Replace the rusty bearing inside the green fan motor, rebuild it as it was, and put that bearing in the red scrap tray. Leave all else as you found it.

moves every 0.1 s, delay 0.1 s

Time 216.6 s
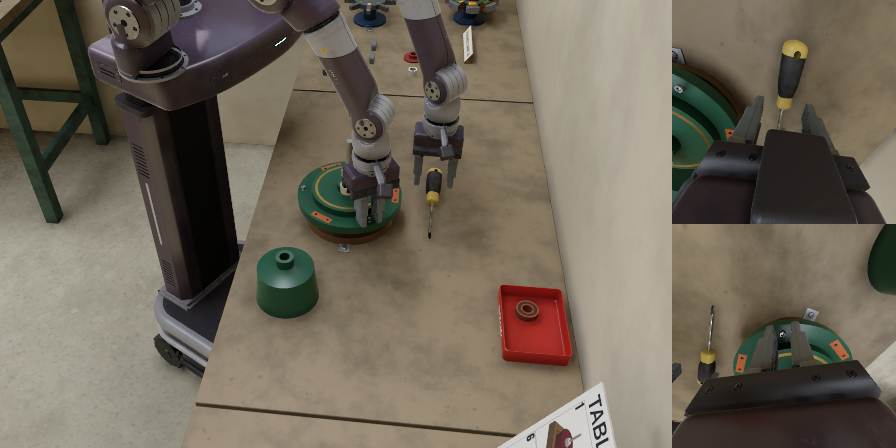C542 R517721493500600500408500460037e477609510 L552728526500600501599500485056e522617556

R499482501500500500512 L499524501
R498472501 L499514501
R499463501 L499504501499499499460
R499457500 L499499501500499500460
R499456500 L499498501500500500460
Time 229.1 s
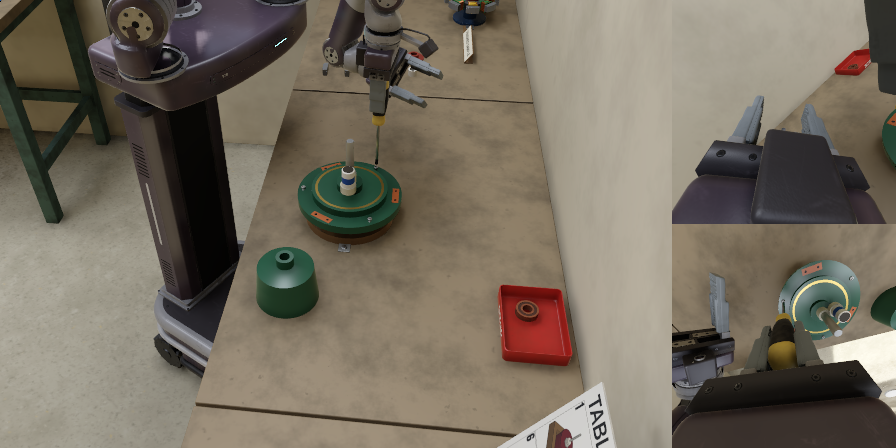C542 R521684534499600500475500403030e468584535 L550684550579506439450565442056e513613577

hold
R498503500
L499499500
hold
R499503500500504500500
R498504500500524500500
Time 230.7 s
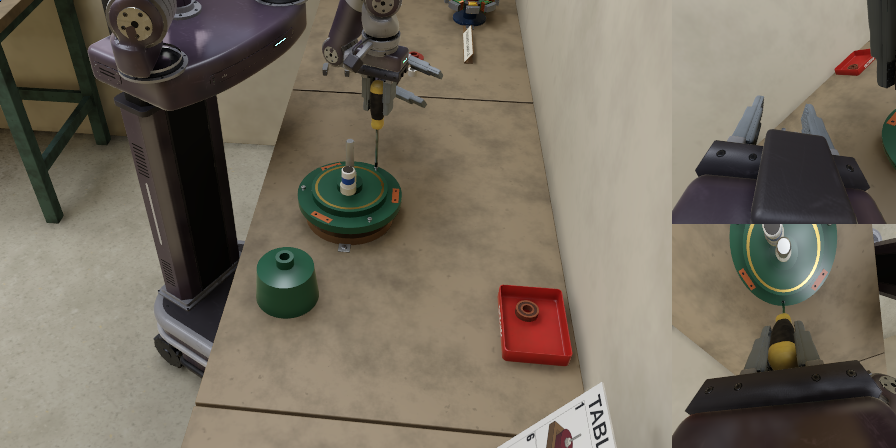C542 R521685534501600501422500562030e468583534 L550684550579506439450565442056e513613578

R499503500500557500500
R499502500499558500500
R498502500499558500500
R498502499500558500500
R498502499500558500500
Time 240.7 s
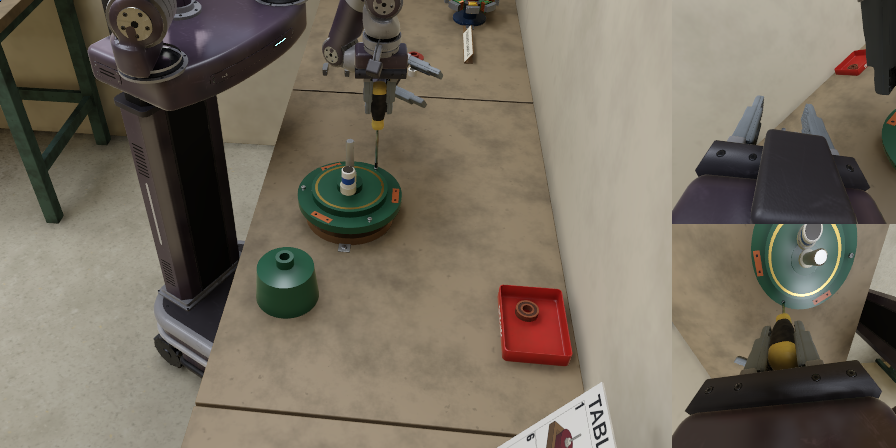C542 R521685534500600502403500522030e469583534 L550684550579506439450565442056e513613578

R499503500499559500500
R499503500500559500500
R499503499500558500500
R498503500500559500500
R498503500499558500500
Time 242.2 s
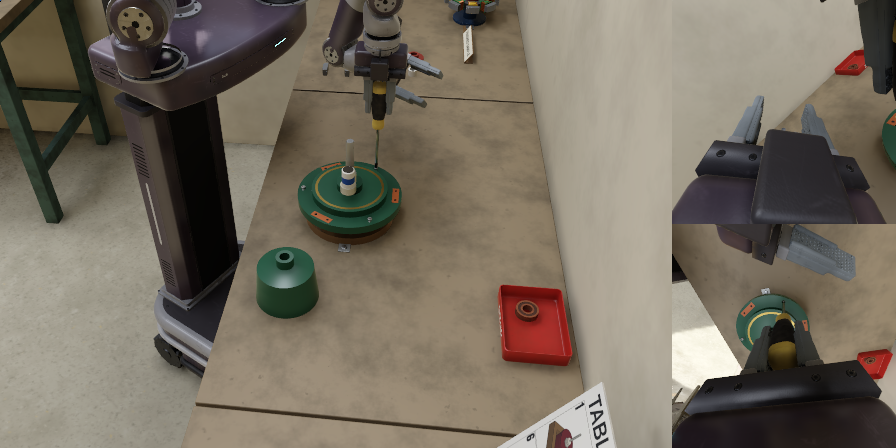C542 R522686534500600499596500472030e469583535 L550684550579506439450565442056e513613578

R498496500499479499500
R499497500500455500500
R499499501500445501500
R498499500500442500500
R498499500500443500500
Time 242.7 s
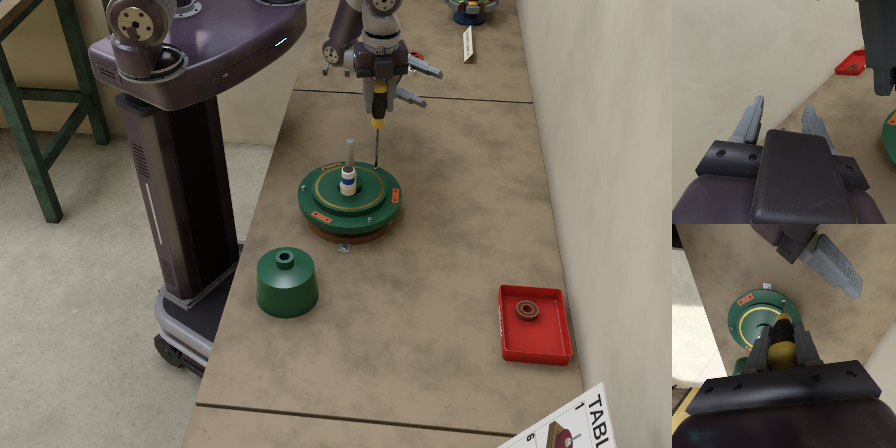C542 R522685534501600498594500534030e468582535 L550684550579506439450565442056e513613578

R498499500500443500500
R499499500500443500500
R499499500500442501500
R499499500500442501500
R499499500500442500500
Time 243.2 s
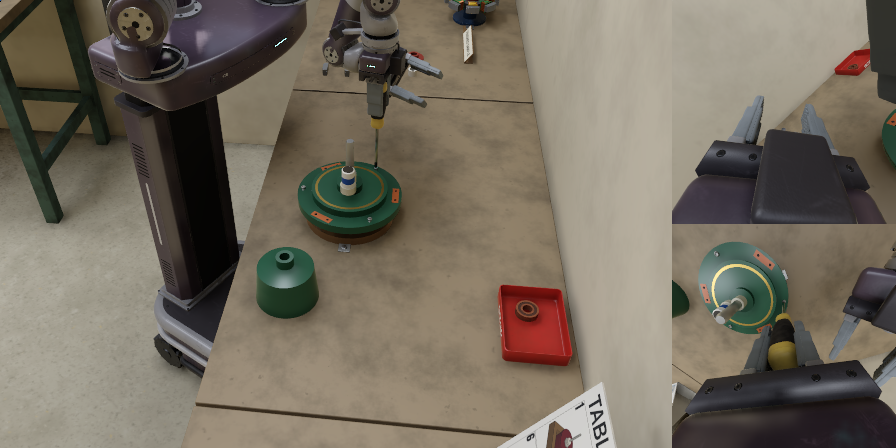C542 R521685534502600500514500599030e468582535 L550684550579506439450565442056e513613578

R498499500500442500500
R498499500500443500500
R499499499500442500500
R499499499500442500500
R499499500500442500500
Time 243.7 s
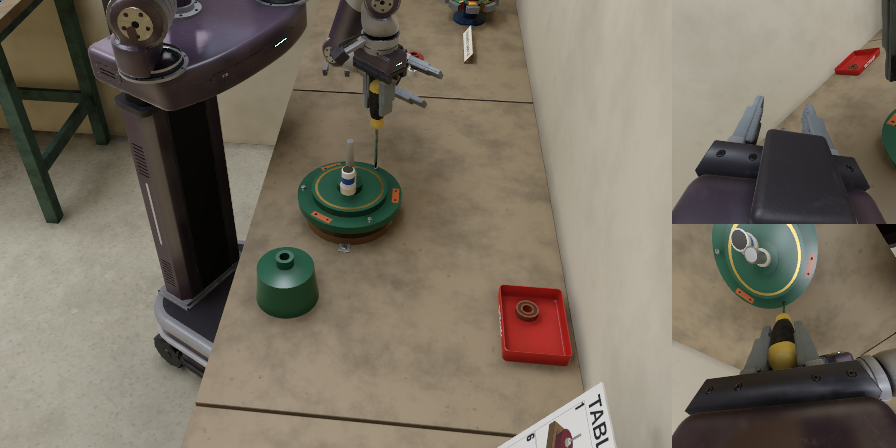C542 R521685534501600501418500558030e469582534 L550684550579506439450565442056e513613578

R499499500500443500500
R499499500500443500500
R499499500500442500500
R499499500500443500500
R499499500501443500500
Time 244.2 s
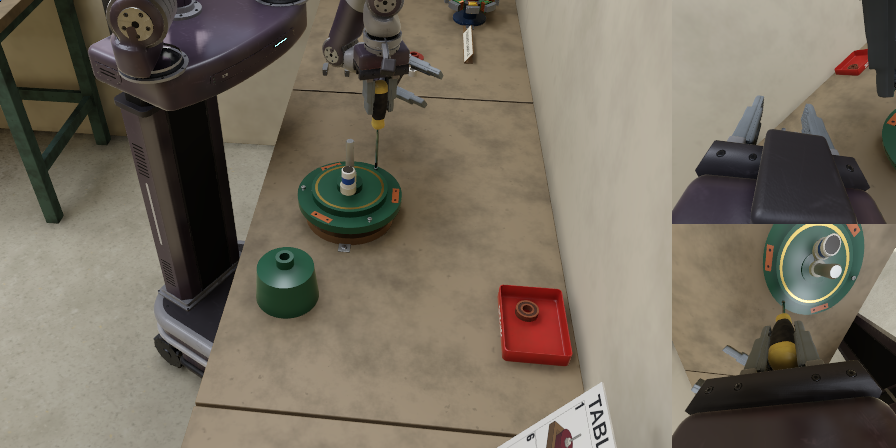C542 R521685534499600501411500455030e469583534 L550684550579506439450565442056e513613578

R499499500501442500500
R499499500500447500500
R499501500500467499500
R499504500
R499503499500498500500
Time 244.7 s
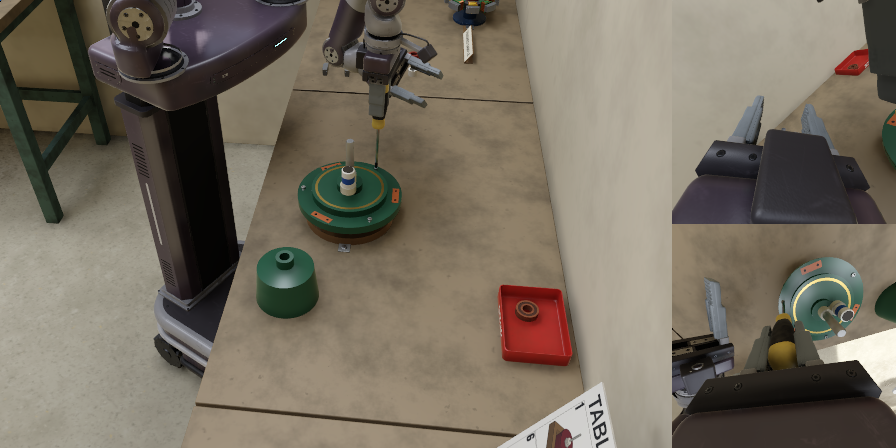C542 R522685534499600500475500403030e470583535 L550684550579506439450565442056e513613578

hold
hold
R498502500
R498502500499505499500
R498502500499525500500
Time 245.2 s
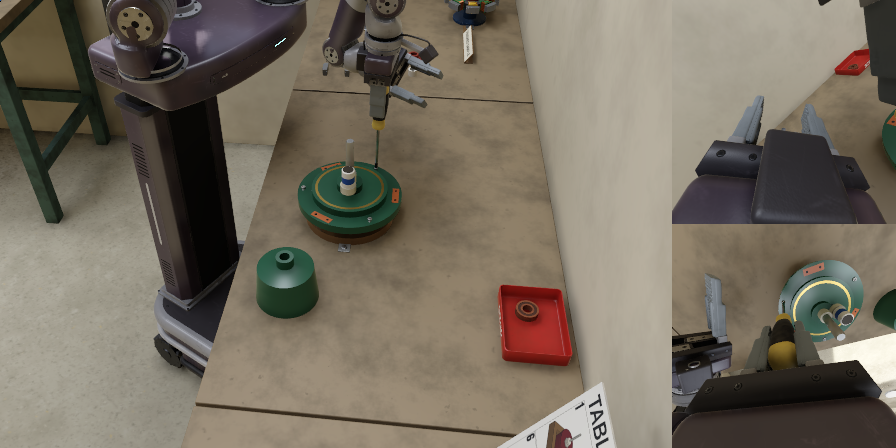C542 R522686534499600500475500403030e470583535 L550684550579506439450565442056e513613578

R499503500500546500500
R498503499500557500500
R498503500500559500500
R498503500499558500500
R498503500499558500500
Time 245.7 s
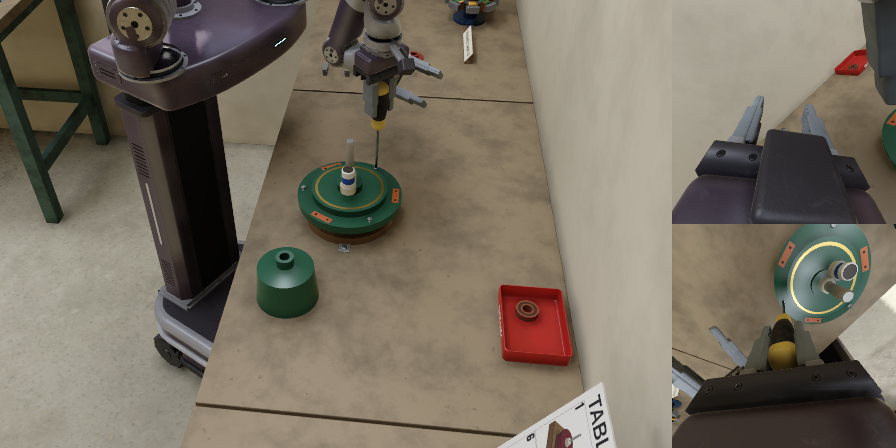C542 R522686534499600502409500459030e470583534 L550684550579506439450565442056e513613578

R498503500499559500500
R499503500500559500500
R499503500500559500500
R498503500499559499500
R498503500499559499500
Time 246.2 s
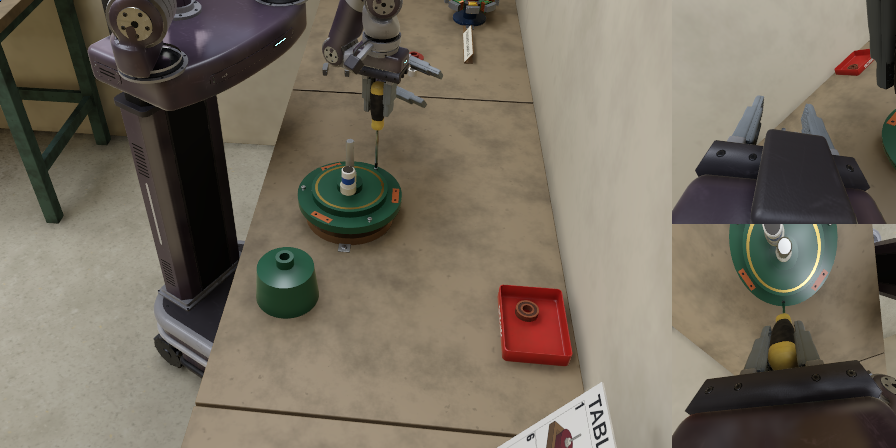C542 R521686534501600502421500562030e469582534 L550684550579506439450565442056e513613578

R499503500500559500500
R499503499500559500500
R499503500500558500500
R499502500499559500500
R499502500499559500500
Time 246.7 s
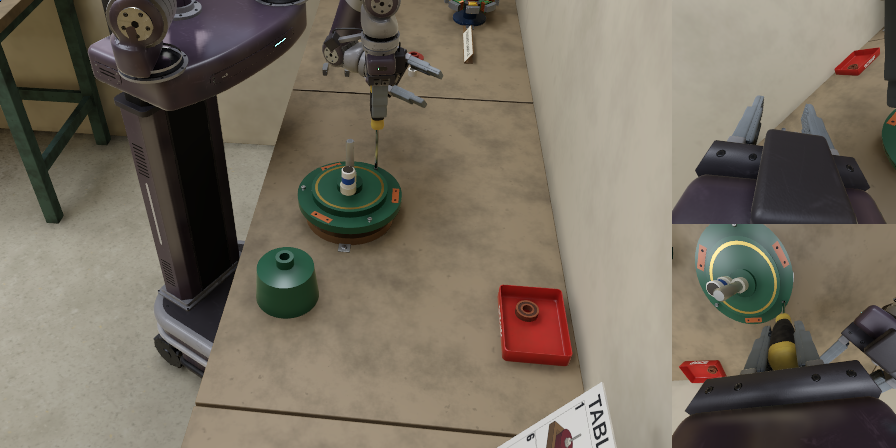C542 R522686534502600500518500598030e469582535 L550684550579506439450565442056e513613578

R499502499500559499500
R498502499500558499500
R499502500499558499500
R499502500499559500500
R499502499500559500500
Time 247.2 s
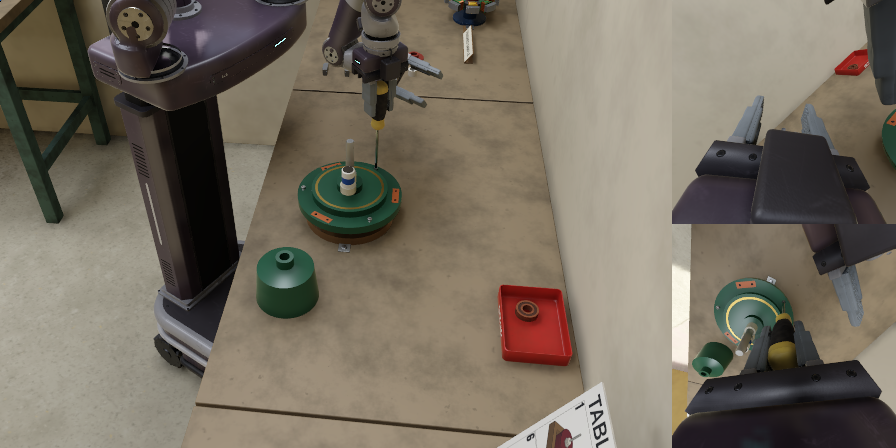C542 R522686534501600499596500529030e469583535 L550684550579506439450565442056e513613578

R499502499500555499500
R498499500499535499500
R498497500499509499500
R499497500500479500500
R499497500500455500500
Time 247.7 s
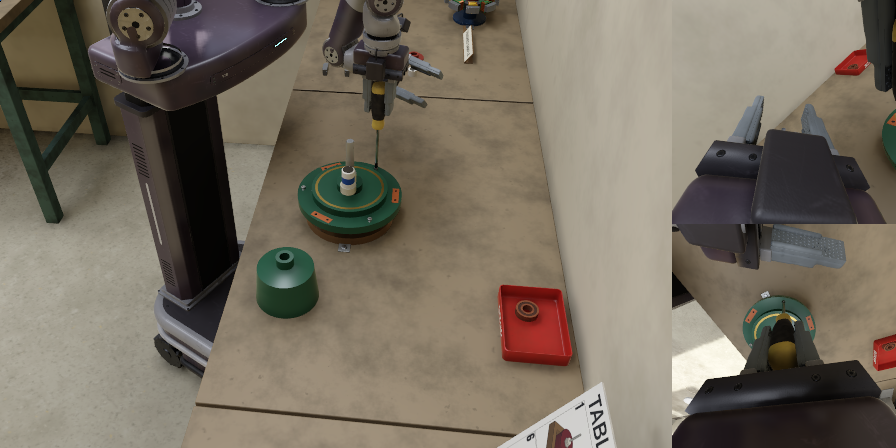C542 R522685534500600499596499473030e469582535 L550684550579506439450565442056e513613578

R498498500500444500500
R498499500500443500500
R498499500500443500500
R498499500500443500500
R499499500500443500500
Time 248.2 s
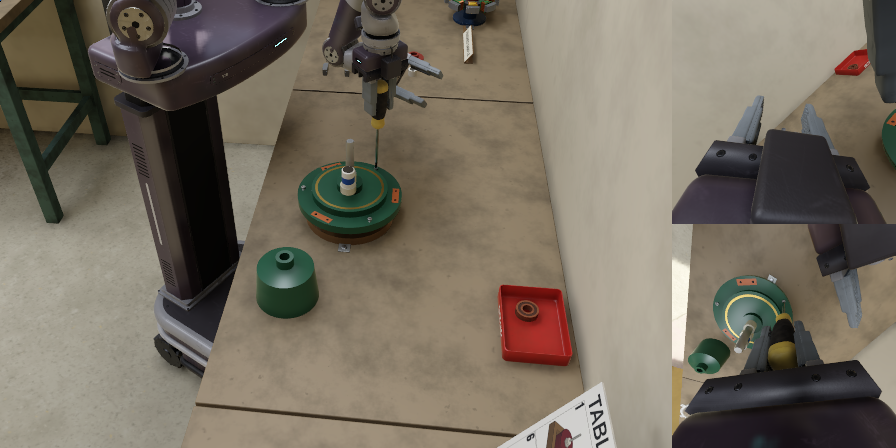C542 R521685534502600499571499570030e468582535 L550684550579506439450565442056e513613578

R499499500500443501500
R498499500500443501500
R498500500500443500500
R499499500500443500500
R499499500500443500500
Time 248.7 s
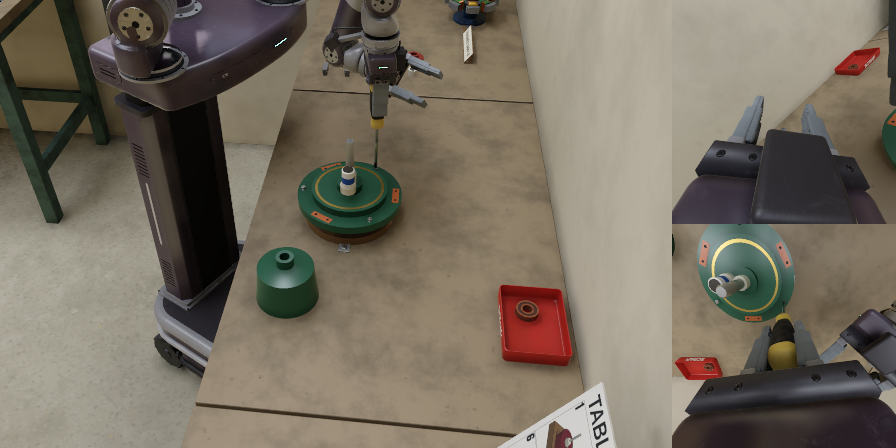C542 R521685534502600501471500596030e469582535 L550684550579506439450565442056e513613578

R499499500500442500500
R499499499500442500500
R499499499500442500500
R499499500500443500500
R499499500500442500500
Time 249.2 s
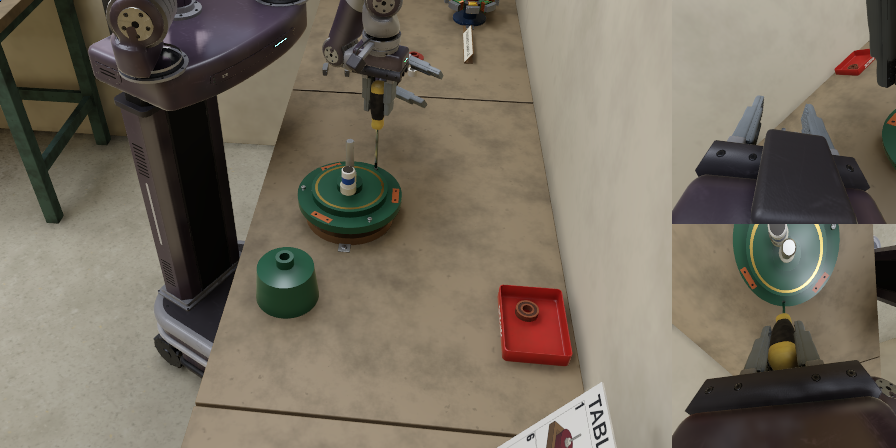C542 R521685534500600501402500519030e469582534 L550684550579506439450565442056e513613578

R499499500500442500500
R499499500501443500500
R499499500501443500500
R499499500500442499500
R499499500500447499500
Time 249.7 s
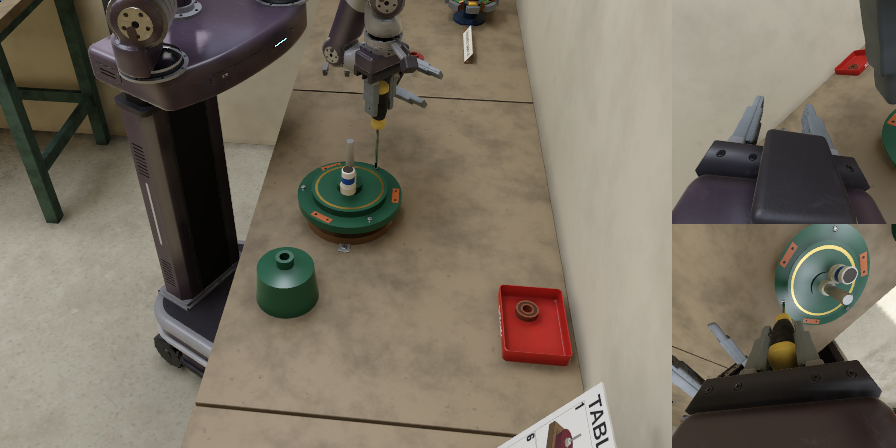C542 R522685534499600501439500421030e470583535 L550684550579506439450565442056e513613578

R499502500500467500500
R499504500500488500500
hold
hold
R499502499500525500500
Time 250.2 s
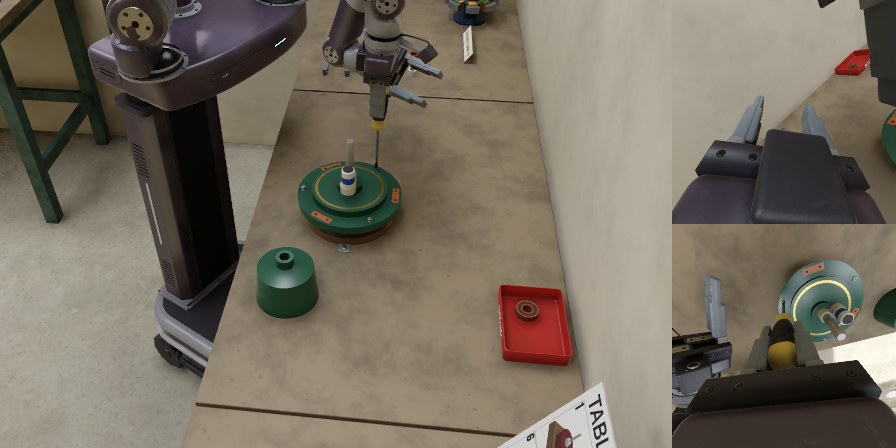C542 R522686534499600500475500403031e470583535 L550684550579506439450565442056e513613578

R498503500500549500500
R498503500499557499500
R498503500499558500500
R499503500500558500500
R499503500500558500500
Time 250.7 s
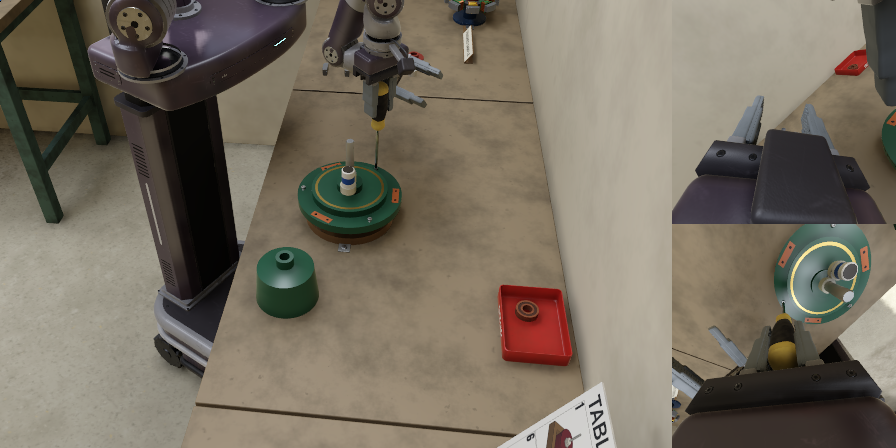C542 R522686534499600502409500459031e470583534 L550684550579506439450565442056e513613578

R498503500499558500500
R498503500499559499500
R498503500499559499500
R499503500500558500500
R499503499500559500500
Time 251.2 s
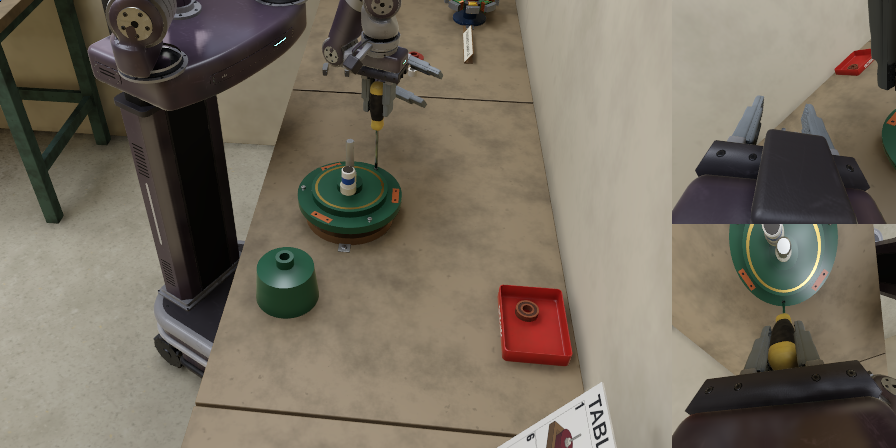C542 R521686534501600501422500562031e469582534 L550684550579506439450565442056e513613578

R499503500500558500500
R499503500499558500500
R499502500499558500500
R499502499500559499500
R498502499500560499500
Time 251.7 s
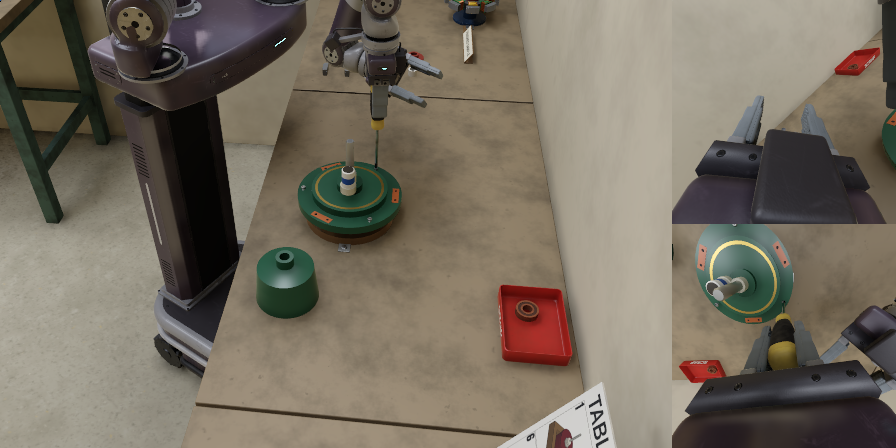C542 R522686534502600500518500598030e469582535 L550684550579506439450565442056e513613578

R499502500500559499500
R499502500499559500500
R499502500499559500500
R499502499500558499500
R499502499500559499500
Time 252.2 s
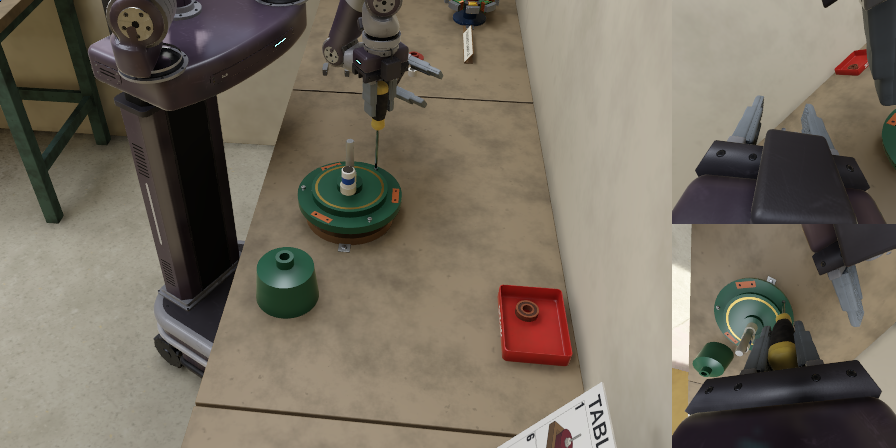C542 R522686534501600499596500529030e470583535 L550684550579506439450565442056e513613578

R499502499499555499500
R499499500499535500500
R499497500499510500500
R498496500500479499500
R498497500500455499500
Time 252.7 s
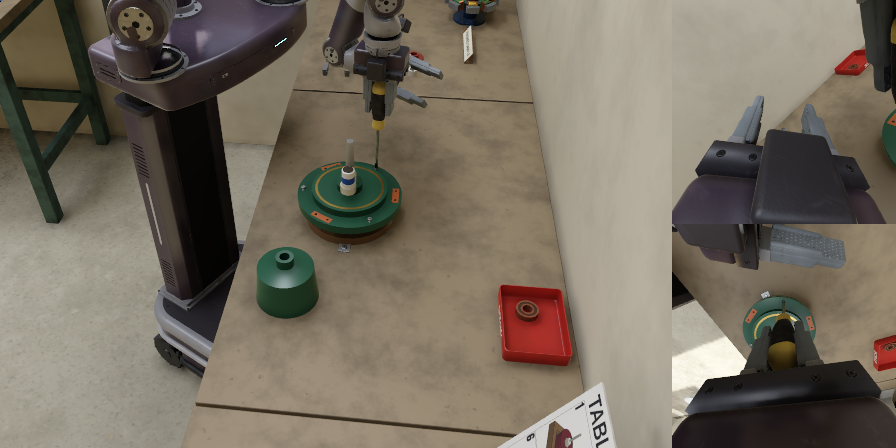C542 R522685534500600499597500474031e469582535 L550684550579507439450565442056e513613578

R498498500500445500500
R498499500500443500500
R499499500500442500500
R499500500500442501500
R498499500500442501500
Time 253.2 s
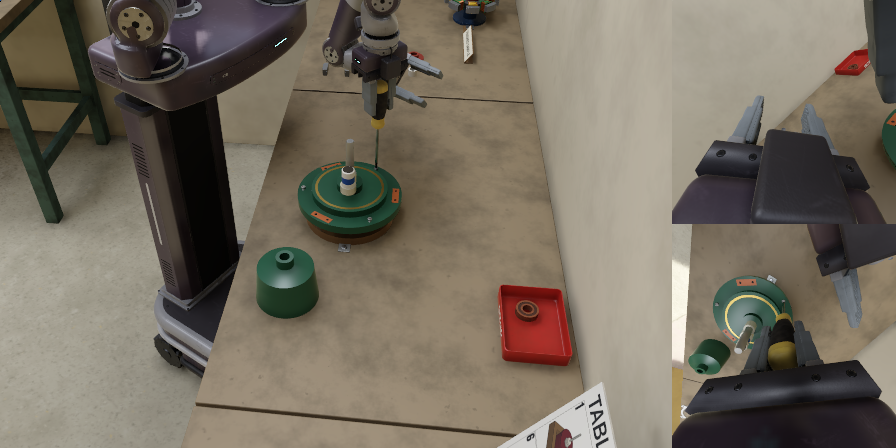C542 R522685534502600499571499570031e469582535 L550684550579506439450565442056e513613578

R498499500500443500500
R498499500500443500500
R499499500500442500500
R499499500500442500500
R499499500500443500500
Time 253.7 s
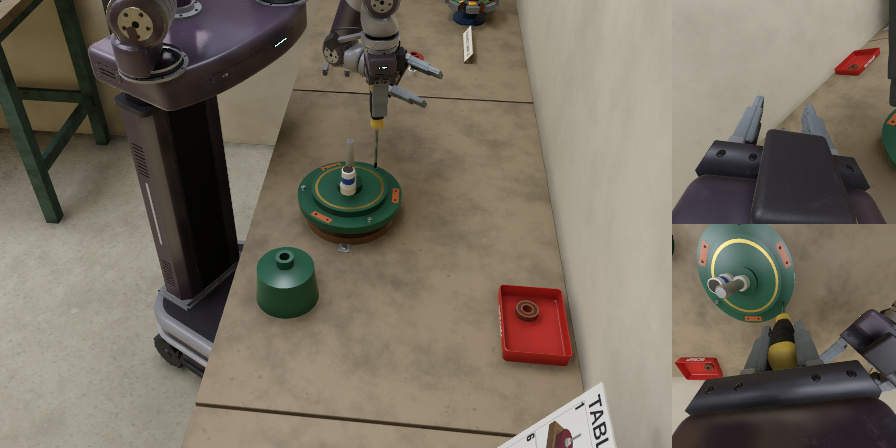C542 R521685534502600501471500596031e469582535 L550684550579506439450565442056e513613578

R499499500500442500500
R499499499500442500500
R499499499500442500500
R499499500500443500500
R499499500500442500500
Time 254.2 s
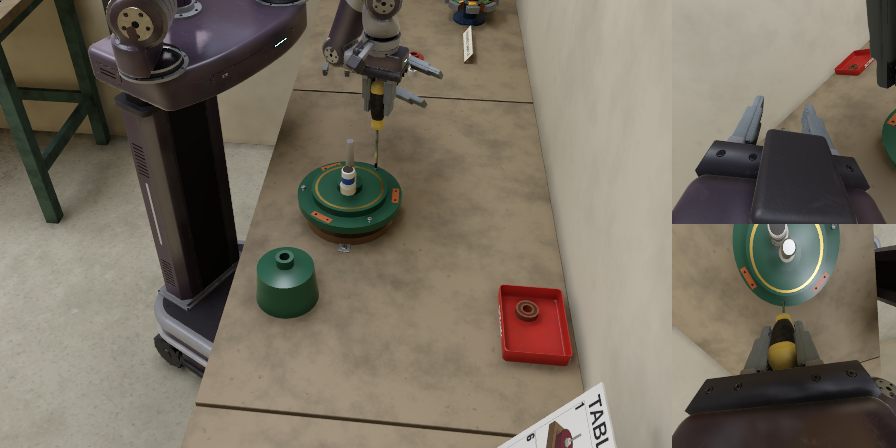C542 R521685534500600501402500518031e469582534 L550684550579506439450565442056e513613578

R499499500500442500500
R499499500500442500500
R499499500501442500500
R499499500501442500500
R499499500500446499500
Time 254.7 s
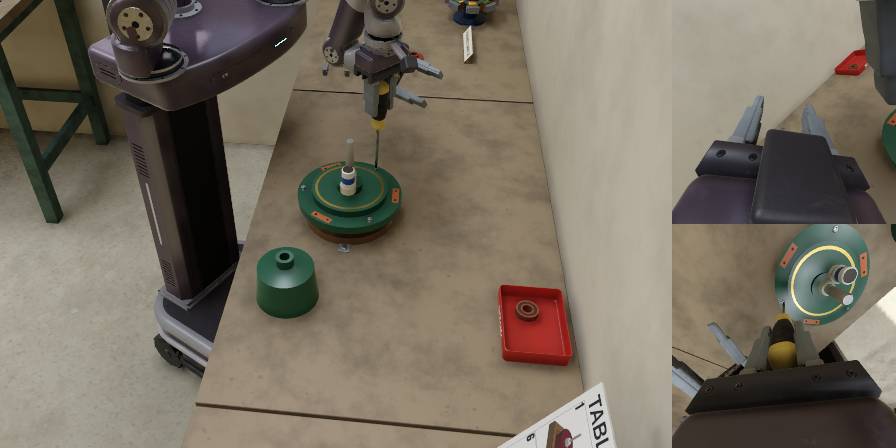C542 R522685534499600501439500421031e470583534 L550684550579506439450565442056e513613578

R499502500500467499500
R498504500
Re499507499
R499502500500500500500
hold
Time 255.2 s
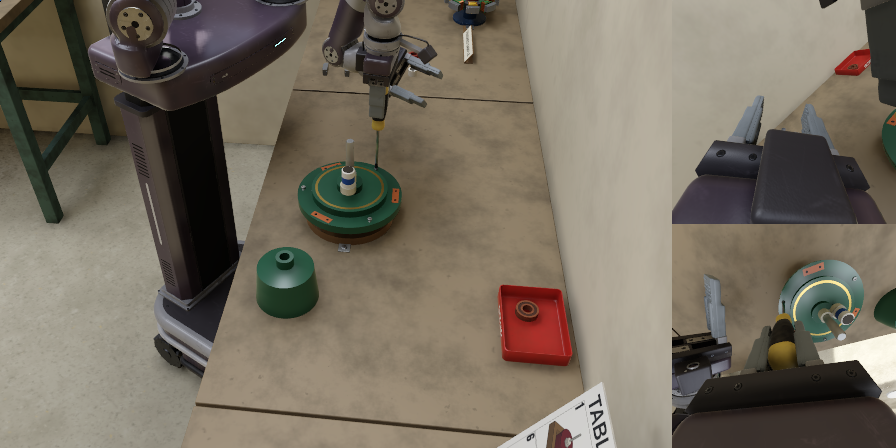C542 R522686534499600500475500403031e470584535 L550684550579506439450565442056e513613578

hold
R498503500500523500500
R498503500499546500500
R498503500499554500500
R498503499500556500500
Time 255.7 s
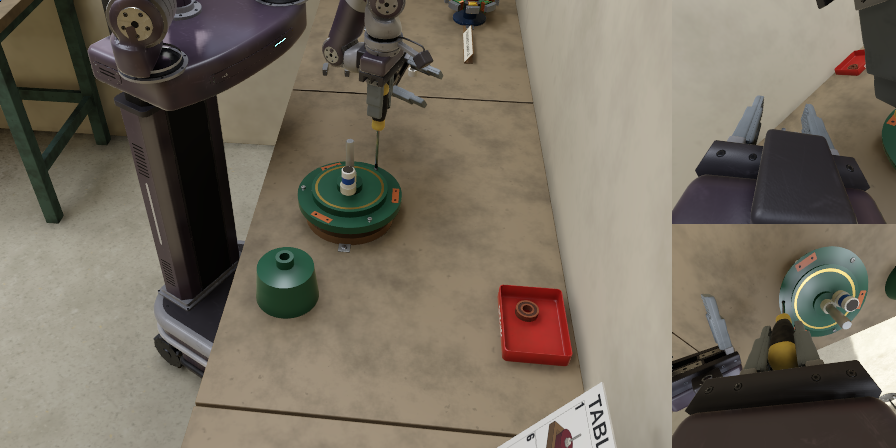C542 R522686534499600501437500422031e470584534 L550684550579506439450565442056e513613578

R498503499500556499500
R498503500499555500500
R499503500499556500500
R499503500499556500500
R499503500500555500500
